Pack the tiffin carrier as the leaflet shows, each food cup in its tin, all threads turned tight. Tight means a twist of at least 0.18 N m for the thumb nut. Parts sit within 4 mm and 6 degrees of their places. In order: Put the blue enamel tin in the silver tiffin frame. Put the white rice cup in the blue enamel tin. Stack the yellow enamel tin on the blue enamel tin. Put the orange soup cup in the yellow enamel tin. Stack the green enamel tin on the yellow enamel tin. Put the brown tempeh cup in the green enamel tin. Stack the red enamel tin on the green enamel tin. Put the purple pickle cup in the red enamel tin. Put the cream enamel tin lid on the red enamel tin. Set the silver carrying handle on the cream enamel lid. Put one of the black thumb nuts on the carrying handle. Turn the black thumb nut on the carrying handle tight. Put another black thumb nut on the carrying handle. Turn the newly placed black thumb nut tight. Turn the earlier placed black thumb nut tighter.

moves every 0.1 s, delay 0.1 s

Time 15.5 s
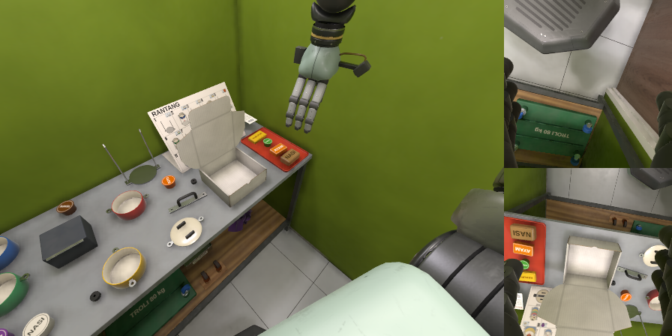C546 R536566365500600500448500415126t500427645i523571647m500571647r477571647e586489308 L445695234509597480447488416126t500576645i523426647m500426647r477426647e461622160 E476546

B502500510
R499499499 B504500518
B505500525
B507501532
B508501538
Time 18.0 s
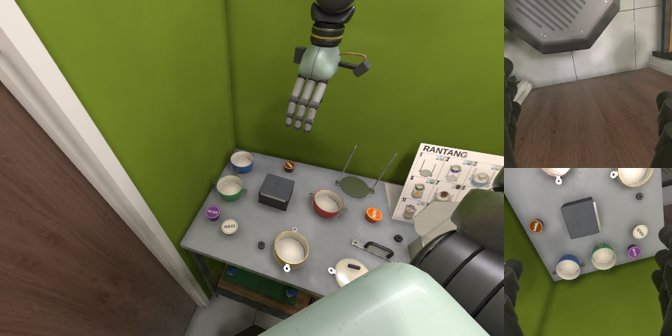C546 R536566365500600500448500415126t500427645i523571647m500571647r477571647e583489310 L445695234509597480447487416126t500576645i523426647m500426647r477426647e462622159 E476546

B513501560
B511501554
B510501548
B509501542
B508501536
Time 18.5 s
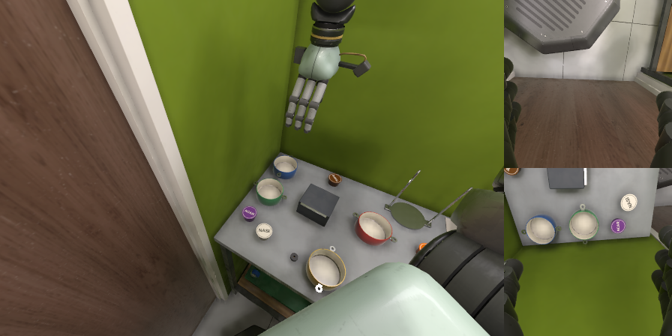C546 R536566365500600500448500415126t500427645i523571647m500571647r477571647e585489309 L445695234509597480447488416126t500576645i523426647m500426647r477426647e462622159 E476546

B506500529
B504500522
B503500514
B502500506
hold
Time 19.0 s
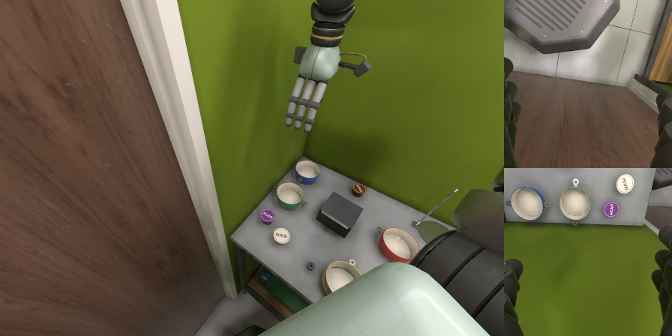C546 R536566365500600500448500415126t500427645i523571647m500571647r477571647e586489308 L445695234509597480447488416126t500576645i523426647m500426647r477426647e461622160 E476546

hold
R502505501500498500500
R504513506500496500500
R507524512500494500500
R510532516500492500500
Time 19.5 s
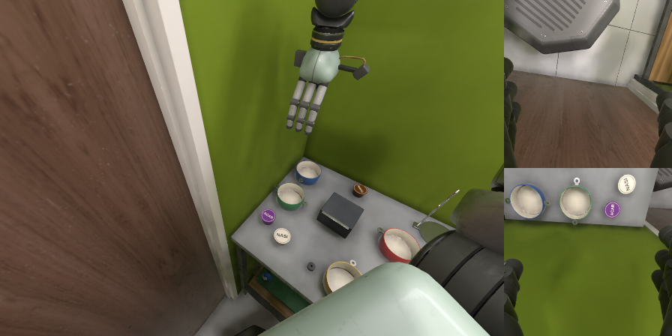C546 R538570367500600500451500413126t500427645i523571647m500571647r477571647e587493311 L445695234509597480447488416126t500576645i523426647m500426647r477426647e461622160 E476546

R512538518500490500500
R514542520501489500500
R514542520501489500500
R513542520501489500500
R513542520501488500500e503528518
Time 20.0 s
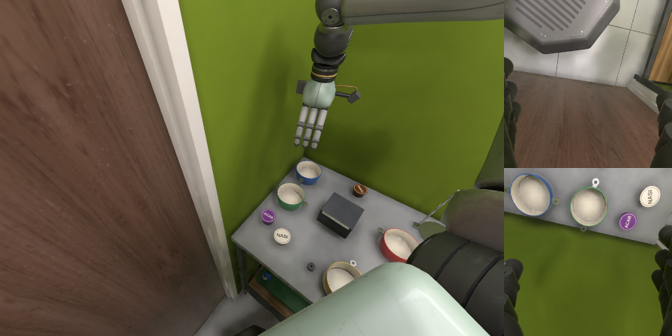C546 R545592378500600499469499405126t500427645i523571647m500571647r477571647e590506321 L445695234509597480447487416126t500576645i523426647m500426647r477426647e461622160 E476546

R513542520501488500500e504533519
R513542521501489500500e504538519
R513542520501489500500e502536517
R514542520501489500500e499535516
R514541520501489500500e497535515
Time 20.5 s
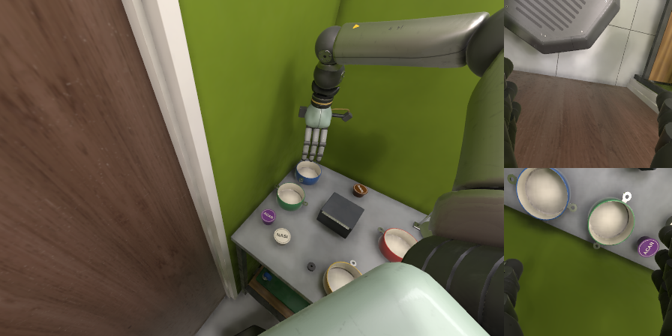C546 R552616390500600500490500400126t500427645i523571647m500571647r477571647e591524331 L445695234509597480447487416126t500576645i523426647m500426647r477426647e461622159 E476546

R513542520501489500500e494534514
R513542521501489500500e491533513
R513542521501488500500e488532512
R513541520501488500500e483531512
R513539519501489500500e483532511
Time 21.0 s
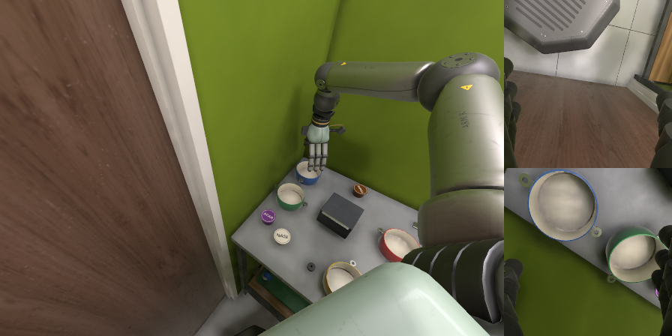C546 R560640402500600500512500401126t500427645i523571647m500571647r477571647e585542338 L445695234509597480447487416126t500576645i523426647m500426647r477426647e461622159 E476546

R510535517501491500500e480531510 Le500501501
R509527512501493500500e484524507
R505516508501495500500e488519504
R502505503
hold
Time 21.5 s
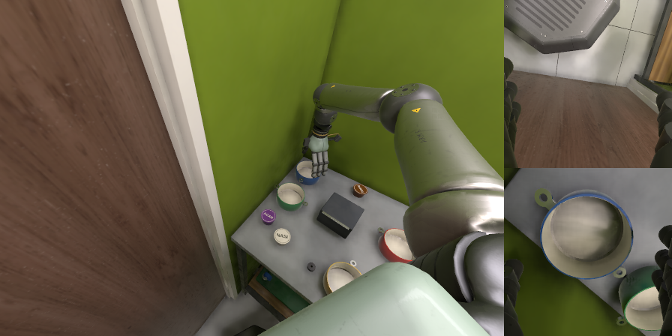C546 R565655409499600500525500403126t500427645i523571647m500571647r477571647e578554341 L445695234509597480447487416126t500576645i523426647m500426647r477426647e461622159 E476546

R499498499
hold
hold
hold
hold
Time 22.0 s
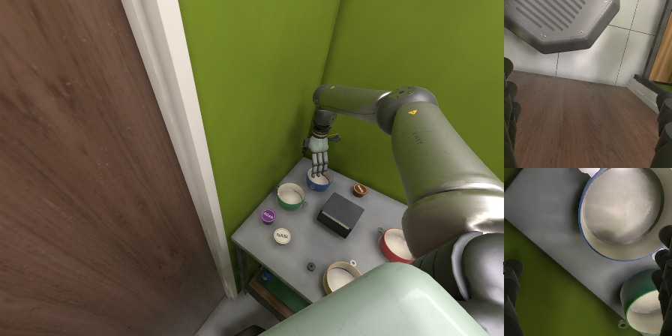C546 R565655409500600500525500403126t500427645i523571647m500571647r477571647e578554341 L445695234509597480447487416126t500576645i523426647m500426647r477426647e461622159 E476546

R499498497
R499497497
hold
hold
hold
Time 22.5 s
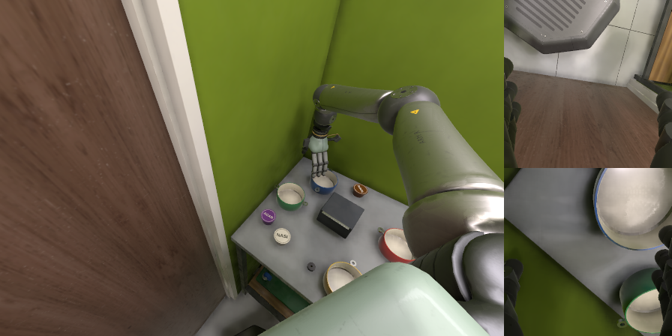C546 R565655409500600500525501403126t500427645i523571647m500571647r477571647e578553341 L445695234509597480447487416126t500576645i523426647m500426647r477426647e461622159 E476546

R503499495
R508499490
R515498484
R521498479500499500500
R524499476
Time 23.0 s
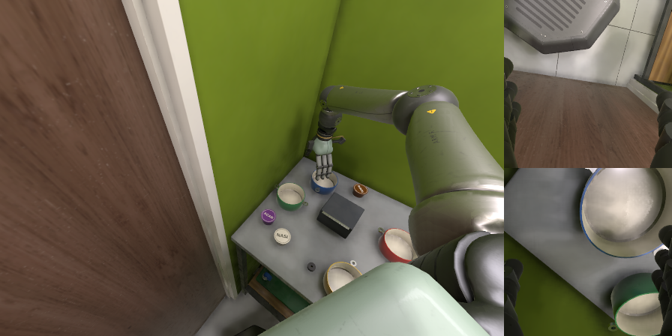C546 R571655403500600501526501403126t500427645i523571647m500571647r477571647e588551337 L445695234509597480447487416126t500576645i523426647m500426647r477426647e461622159 E476546

R523499477
R517499482
R510499488
R504498494
R501498497
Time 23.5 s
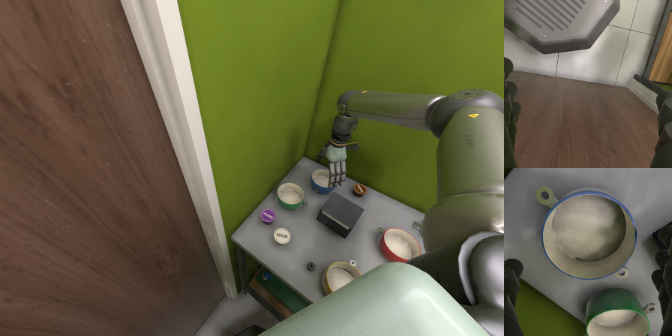C546 R579655396500600501526501403126t500427645i523571647m500571647r477571647e599551331 L444695234509597480447487416126t500576645i523426647m500426647r477426647e461622160 E476546

hold
hold
R500504499t500501500i500498500m500498500r500498500
R501510499t500503501
R501517499t500506502i500497501m500497501r500497501
R500522500t500500499i500499500m500501500r500501500
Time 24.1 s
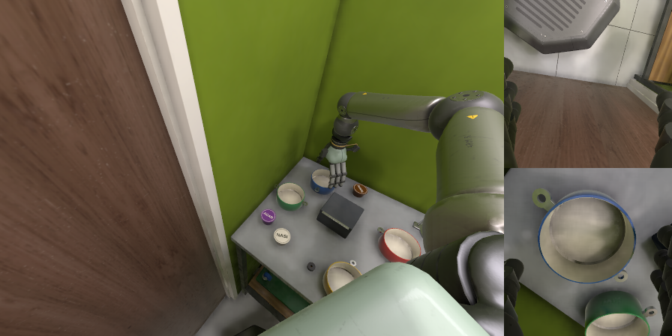C546 R579658396500600500526500403122t500429646i523569647m500569647r477569647e598553332 L445695234509597480447487416126t500576645i523426647m500426647r477426647e461622160 E476546

R500523499t500502500i500498500m500499500r500499500
R500521499500499500500t500498499i500501500m500500499r500500499
R499516499
R499511498m500501500r500501500
R499504499
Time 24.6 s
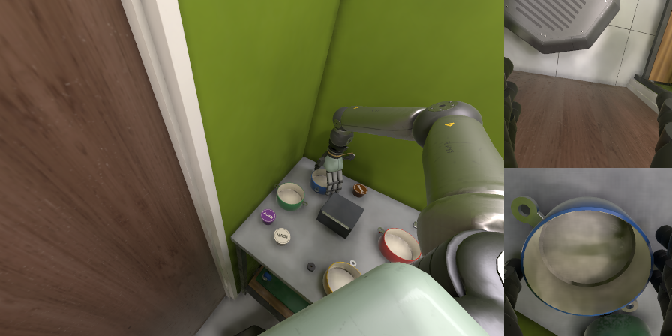C546 R579669396500600500527500404121t500430646i523569647m500568646r477568646e594558334 L445695234509597480447487416126t500576645i523426647m500426647r477426647e461622160 E476546

R500500499
hold
Rt500501500i500499500m500498500r500498500
Rt500505500i500496500m500495500r500495500
Rt500508500i500492500m500492500r500492500
Rt500511500i500490500m500490500r500490500
Ri500491500m500496500r500496500
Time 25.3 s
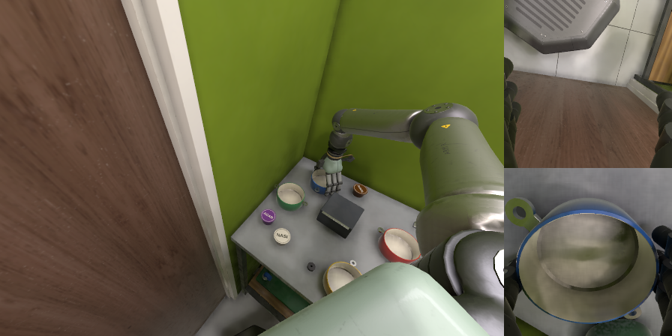C546 R579670396500600500527500404109t500436645i523561647m500562647r477561647e594558334 L445695234509597480447487416126t500576645i523426647m500426647r477426647e461622160 E476546

Rt500496500i500497500m500501500r500496500
Rt500494500i500501500r500501500
Rt500502501i500499500m500496501r500498500
Rt500513502i500495500m500492501r500495500
Rt500517502i500492501m500490501r500492501
Rm500490501
Rt500514501i500491501m500488501r500490501
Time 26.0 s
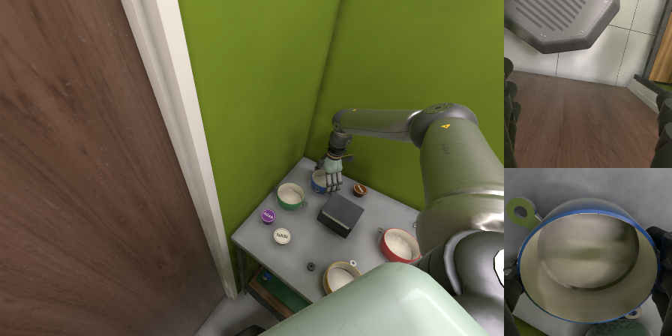C546 R579670396500600500527500404107t500438645i523557647m500562646r477558647e594558334 L445695234509597480447487416126t500576645i523426647m500426647r477426647e461622160 E476546

hold
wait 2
R500492499
R499483498
R496471497500502500500
R493461494500504500500
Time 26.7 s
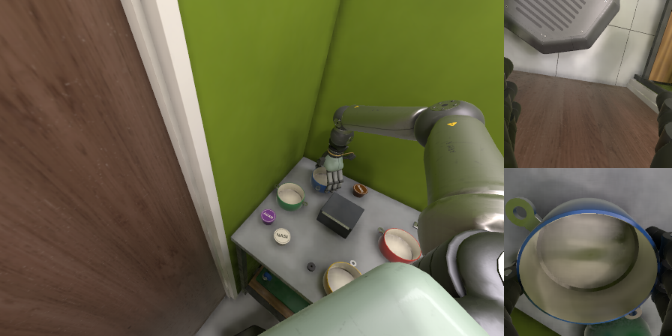C546 R579664395500600500526500403106t500437645i523557647m500561646r477557647e596555332 L445695234509597480447487416126t500576645i523426647m500426647r477426647e461622159 E476546

R486456490500509500500
R479457486500514500500e510481493
R474458485500516500500
R473459484500516500500
R473459483499516500500e502483497
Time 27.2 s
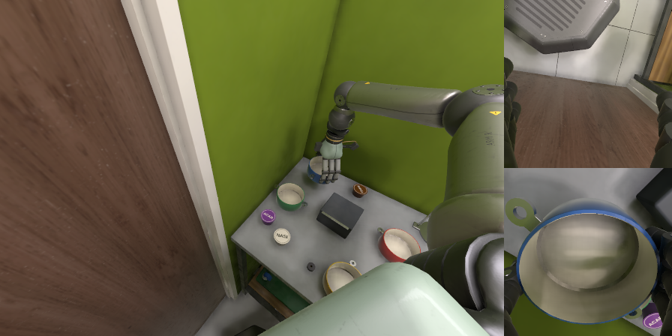C546 R568642389500600501502501400106t500437645i523557647m500561646r477557647e603546329 L445695234509597480447487416126t500576645i523426647m500426647r477426647e461622160 E476546

R474459483499517500500e499478498
R473458484500517500500e494474500
R473459484500516500500e493471499
R475461484499515500500e493475499
R478466486499514500500e492477499
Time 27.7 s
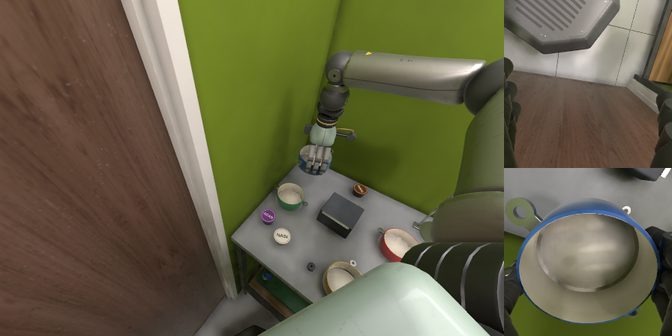C546 R554620381500600501472500404106t500437645i523557647m500561646r477557647e601533327 L445695234509597480447487416126t500576645i523426647m500426647r477426647e461622160 E476546

R484475489500510500500e492482500
R489483493500506500500e495487499
R494491496500503500500e496493500
hold
hold
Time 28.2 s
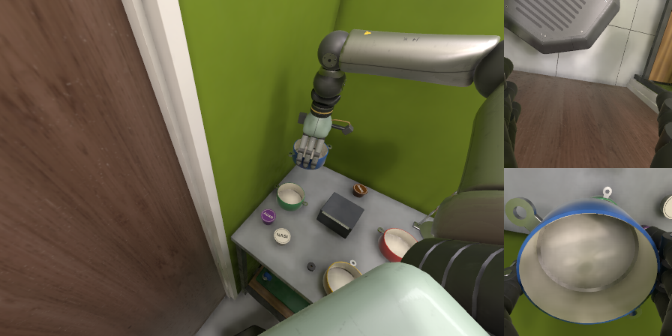C546 R549612378500600501461501408106t500437645i523557647m500561646r477557647e599527327 L445695234509597480447487416126t500576645i523426647m500426647r477426647e461622160 E476546

R500499498
hold
B499499494
B496496481
B493494467
B490492455
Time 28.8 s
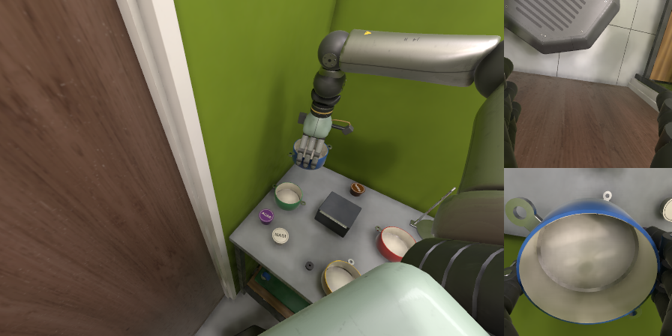C546 R549612378500600500461500408106t500437645i523557647m500561646r477557647e603527325 L445695234510597480447488416126t500576645i523426647m500426647r477426647e462622160 E476546

B488490444
B486488436
B484487430
B483487427
B483487425
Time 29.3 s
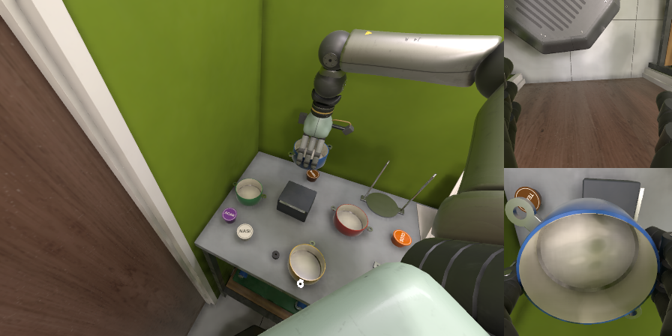C546 R549613378500600500461500408106t500437645i523557647m500561646r477557647e604527323 L445695234509597479447487416126t500576645i523426647m500426647r477426647e460622160 E476546

B485487428
B485487431
B487489438
B489491447
B491493458
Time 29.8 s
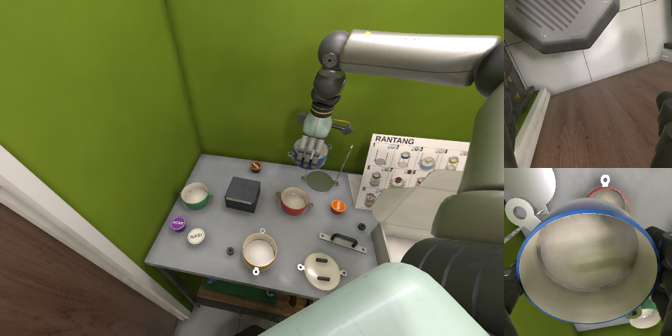C546 R548613378500600500461500408106t500437645i523557647m500561646r477557647e601527325 L444695234509597479447487416126t500576645i523426647m500426647r477426647e460622160 E476546

B493494471
B497497485
hold
hold
hold
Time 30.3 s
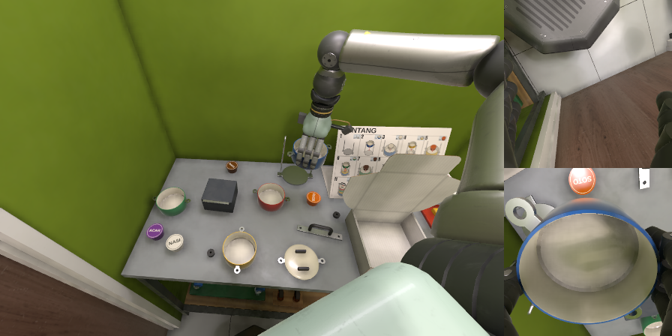C546 R548613378500600501461500408106t500437645i523557647m500561646r477557647e598527327 L444695234509597480447487416126t500576645i523426647m500426647r477426647e461622160 E476546

hold
hold
R501498505500502500500
R501498516500505500500
R502499529500509500500
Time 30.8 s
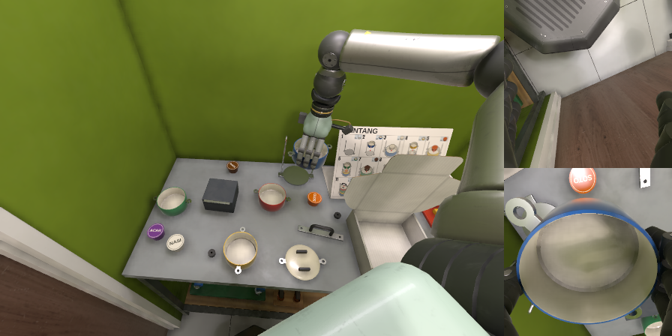C546 R549612381500600500459500409106t500437645i523557647m500561646r477557647e597527328 L444695234509597480447487416126t500576645i523426647m500426647r477426647e461622160 E476546

R503499540499512500500
R504499546499514501500
R505500548500514501500
R505507541500512500500
R504514531501509500500
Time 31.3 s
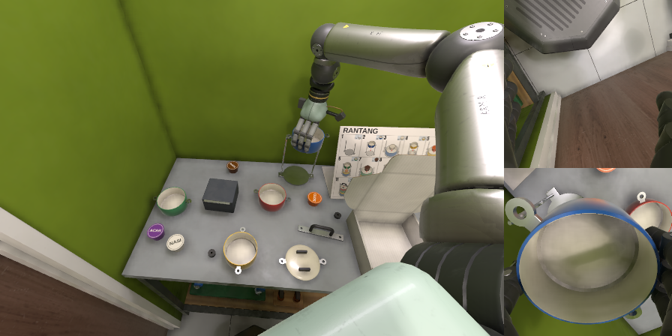C546 R551614403498600498439498420106t500437645i523557647m500561646r477557647e577529338 L445695234509597480447487416126t500576645i523426647m500426647r477426647e461622159 E476546

R502517516501505500500
R501515505
R500508499
hold
R500498498
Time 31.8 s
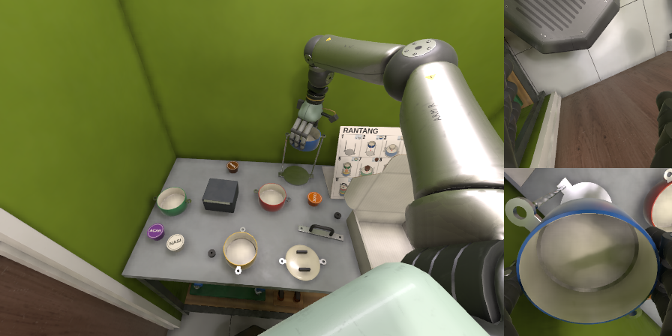C546 R552621410498600499435498424106t500437645i523557647m500561646r477557647e573534340 L445695234509597480447487416126t500576645i523426647m500426647r477426647e461622159 E476546

hold
hold
R499499498500501499500
R498500498
R498502498
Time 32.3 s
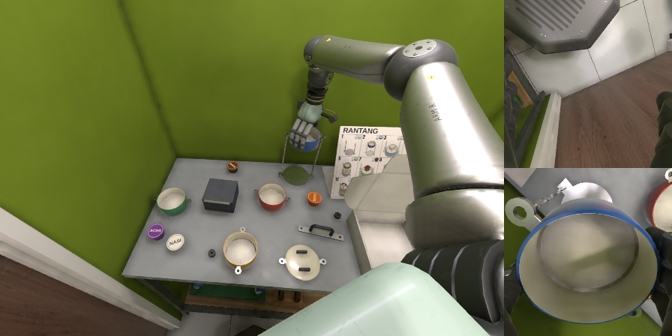C546 R552622410499600499434498425106t500437645i523557647m500561646r477557647e572534340 L445695234509597480447487416126t500576645i523426647m500426647r477426647e461622159 E476546

R499504498
R500505498
R500505498
R499503498
hold
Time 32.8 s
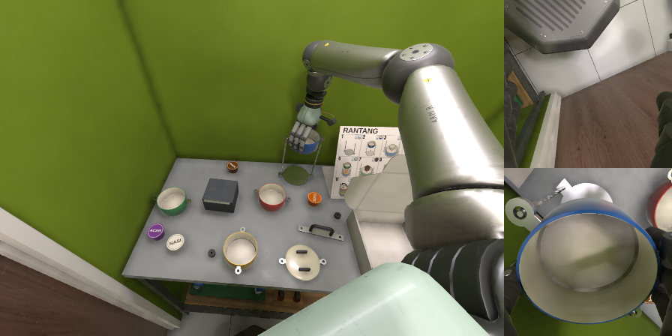C546 R552625410499600499434498425106t500437645i523557647m500561646r477557647e572536341 L445695234509597480447487416126t500576645i523426647m500426647r477426647e461622159 E476546

R499498499
hold
hold
R500505498
R500513498
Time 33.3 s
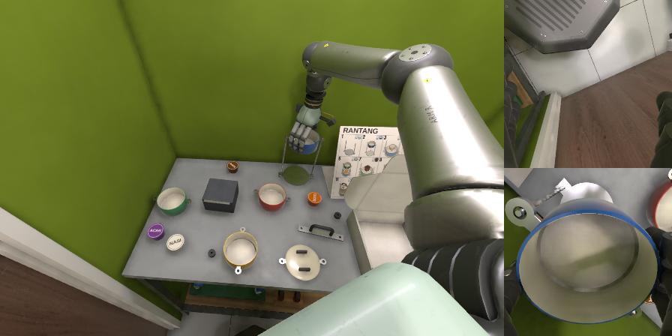C546 R552626410499600499434498425106t500437645i523557647m500561646r477557647e572536341 L445695234509597480447487416126t500576645i523426647m500426647r477426647e461622159 E476546

R500523498
R499531499
R499535499e498516503
R499536499501500500500e497520503
R500536498e497526503
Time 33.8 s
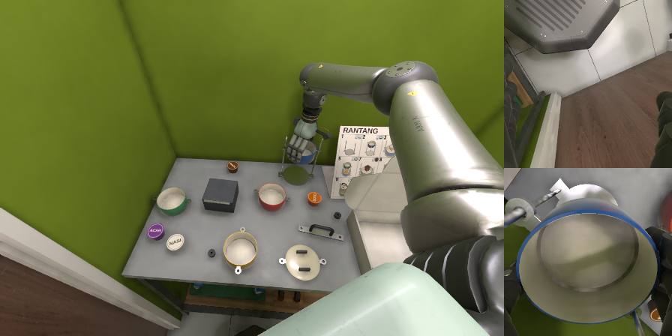C546 R552643410499600499434499425106t500437645i523557647m500561646r477557647e571545342 L445695234509597480447487416126t500576645i523426647m500426647r477426647e461622159 E476546

R500537498
R500537498
R500535499
R499529499
R499523499
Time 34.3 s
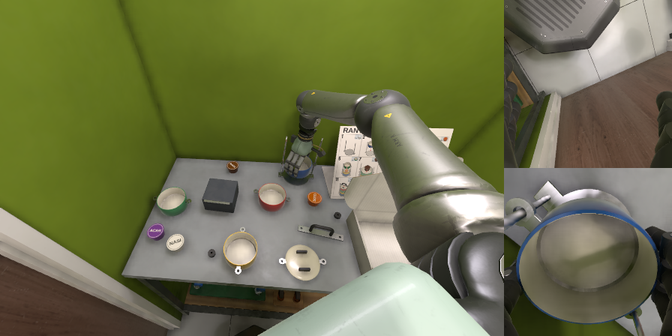C546 R552663410499600499434499425106t500437645i523557647m500561646r477557647e567559343 L445695234509597480447487416126t500576645i523426647m500426647r477426647e461622159 E476546

R499516499
R500510498
R500504498
hold
hold
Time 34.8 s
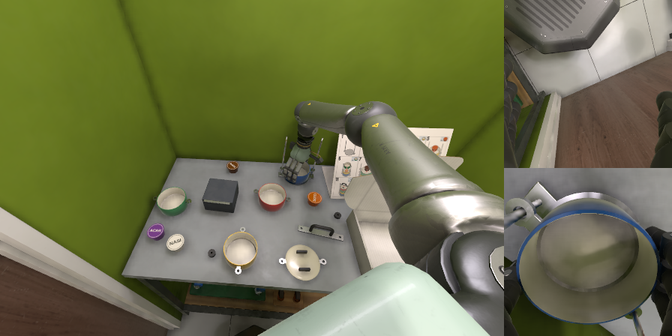C546 R552669410499600499434499425106t500437645i523557647m500561646r477557647e565563343 L445695234509597480447487416126t500576645i523426647m500426647r477426647e461622159 E476546

hold
Rt500513503i500496500m500490502r500495501
Rt500507503i500510499m500496502r500509500
Rt500499503i500523496m500503502r500522496
Rt500490501i500536488m500508501r500535488
Ri500533486m500505501r500531487
Rt500493499m500507499r500522488
Rt500495499i500510493
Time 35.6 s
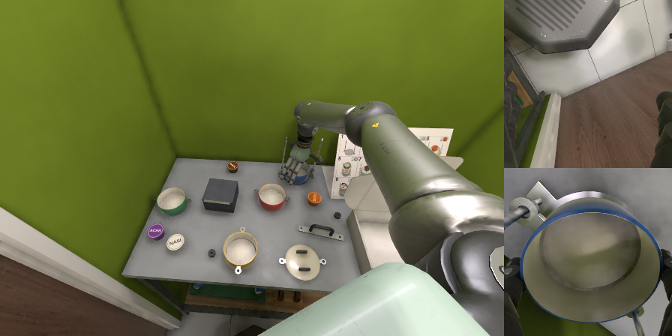C546 R552669410499600499434499425123t500429647i523595636m500570648r477593637e565563343 L445695234509597480447487416126t500576645i523426647m500426647r477426647e461622159 E476546

Rt500496498i500505495r500507494
Rr500505496
R500494498t500498499i500504496
R500487498i500504496
R500474499i500504496
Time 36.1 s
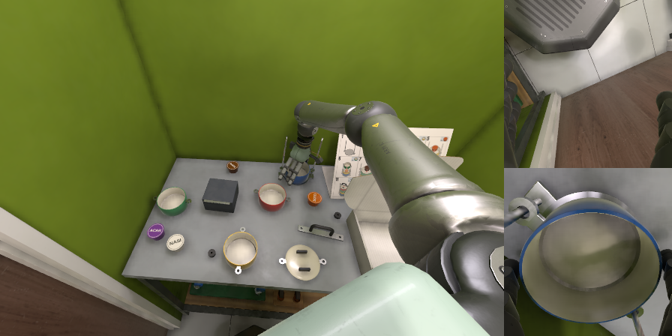C546 R552667410499600499434499425126t500425645i523598633m500573647r477603629e566561343 L445695234509597480447487416126t500576645i523426647m500426647r477426647e461622159 E476546

R500460498500500501500
R497451496
R494448492
R485453485t500504500m500497500
R474461477t500508500m500493500e511474495
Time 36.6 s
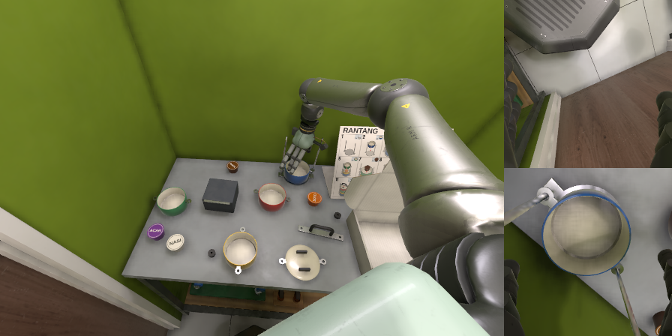C546 R550645408498600500434499425126t500424645i523598633m500573647r477603629e575546341 L445695234509597480447487416126t500576645i523426647m500426647r477426647e461622159 E476546

R466474470499499500500t500510500m500490500e507480496
R461485466498499500500t500511500m500489500
R459494464t500510500m500489500
R458498464499499501500t500508500m500489500
R457500464499499501500t500506500m500489500
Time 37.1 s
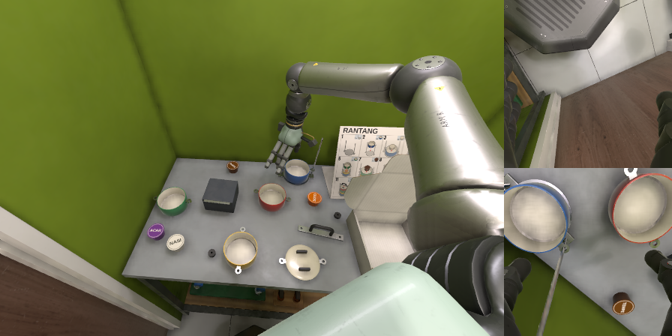C546 R531635392498600498435498424102t500439645i523598633m500558647r477603629e578540340 L445695234509597480447487416126t500576645i523426647m500426647r477426647e461622160 E476546

R457501465t500506500m500489500
R456503466499499501500t500506500m500490500
R456505466t500508500m500496500e479499505
R456507467t500508500m500496500e471493505
R456508469500499500500t500509500e468496505
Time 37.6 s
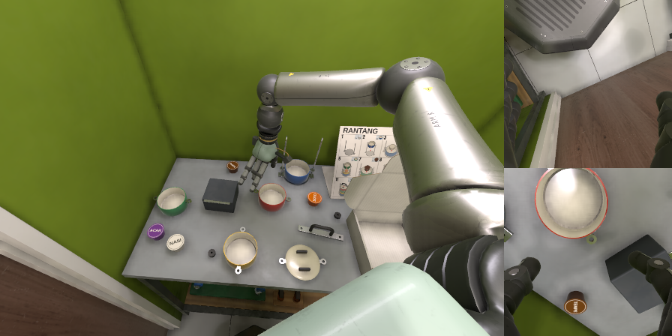C546 R507637373497600497436496423081t500447646i523598633m500545647r477603629e568539342 L445695234509597480447487416126t500576645i523426647m500426647r477426647e461622160 E476546

R455510470t500499500m500496500e466504505
R455512470t500503500i500503498m500488499r500498502e463507504
R456513471500499500500t500499500i500505496m500499500r500499500
R456513471t500504499m500502500
R455512470t500501499m500505500
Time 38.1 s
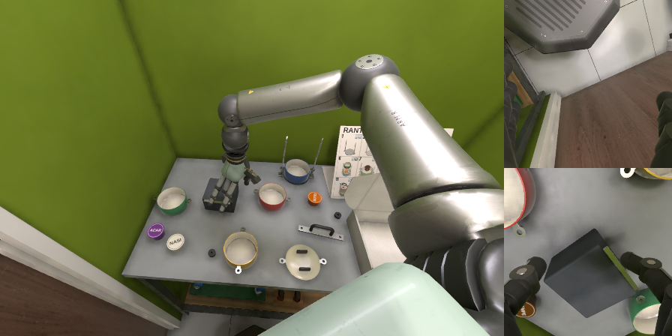C546 R483644357498600497437496422070t500451646i523601631m500538647r477601631e548543344 L445695234509597480447487416126t500576645i523426647m500426647r477426647e461622160 E476546

R456512470500499501500t500504500m500503500r500504496
R456512471t500503500r500504496
R456513471r500504496
R456513471500499500500e455510489
R456512472e454508486
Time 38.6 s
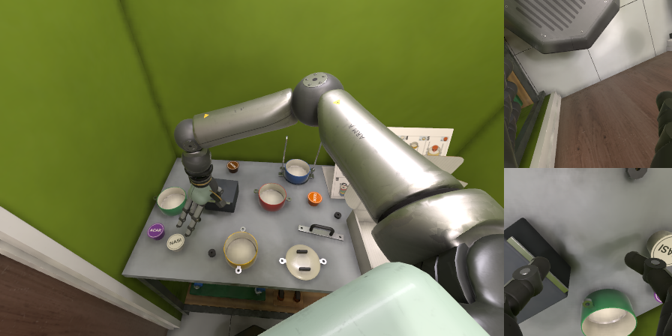C546 R459651342497600497438496422070t500455645i523602630m500542647r477598633e525549340 L445695234509597480447488416126t500576645i523426647m500426647r477426647e461622160 E476546

R457512472
R459512472r500504496
R466509477500499501500
R477506484
R488503491
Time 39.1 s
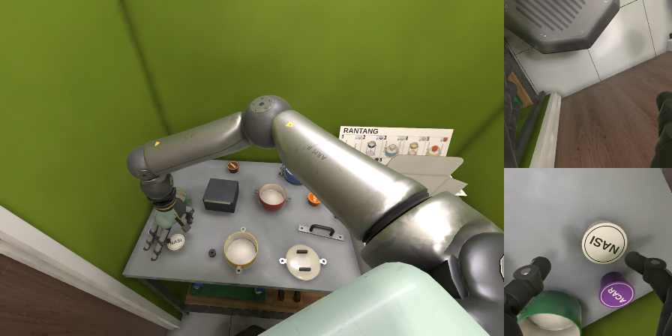C546 R438657328497600497439496421070t500455645i523602630m500542647r477598633e506555331 L445695234510597480447488416126t500576645i523426647m500426647r477426647e462622160 E476546

R496501496r500506494
hold
Rr500504496
Rr500504496
hold
R502499500r500504496
R503499501
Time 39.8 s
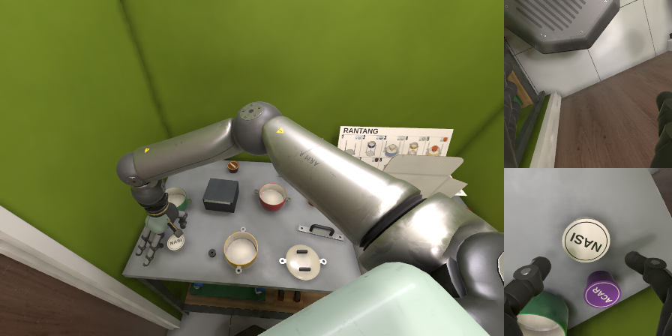C546 R435658327497600497439495421070t500455645i523602630m500542647r477598633e505556330 L445695234510597480447488416126t500576645i523426647m500426647r477426647e462622160 E476546

R503499501
hold
Rr500504496
hold
R501500499m500499500
R501504499t500502500i500501499m500497500
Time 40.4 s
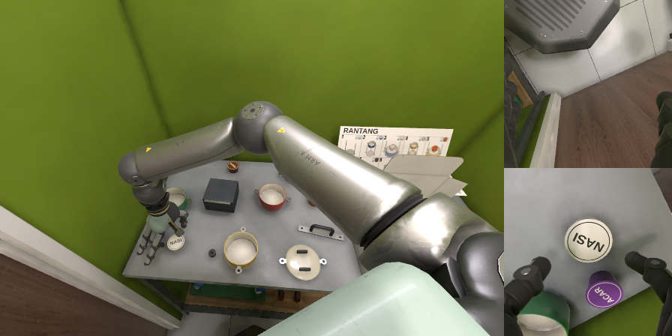C546 R436658327497600497439495421070t500455645i523602630m500542647r477598633e505556331 L445695234510597480447488416126t500576645i523426647m500426647r477426647e462622160 E476546

R501510498t500505499i500498501m500491499r500502498
R501517498t500500499i500501499m500499500r500505496
R501522498500500499500t500501500i500503497m500502500r500504496
R501519499t500499500i500504496r500504496
R501513499i500504496r500504496
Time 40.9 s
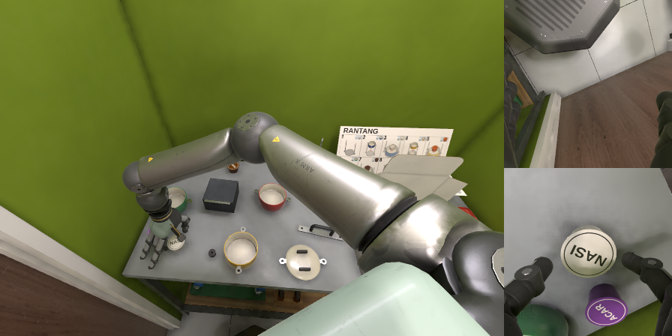C546 R436667326498600496439496421066t500457645i523600632m500540647r477598633e503562329 L445695234510597480447488416126t500576645i523426647m500426647r477426647e462622160 E476546

R501506500r500504496
Rr500504496
hold
Rt500501500i500503497m500499500r500505496
Rt500505500m500495500
Rt500508500m500492500
